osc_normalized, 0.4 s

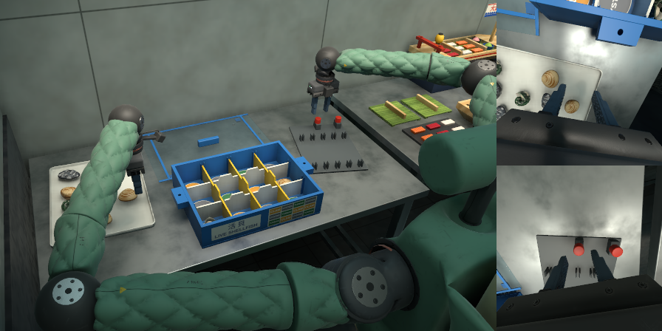R 882 -184 91, 0 0 -100, 0 -100 0, 44. L 659 571 125, 0 0 -100, -100 7 0, 49. Base. Camera -316 689 929, 71 -34 -61, -41 -91 4

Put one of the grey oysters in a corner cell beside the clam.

[0.000, 0.000, 0.000, 0.000, 0.000, 0.000, 0.20, 0.337, 0.419, -0.166, -0.003, -0.001, 0.136, 0.10, 0.000, 0.000, 0.000]
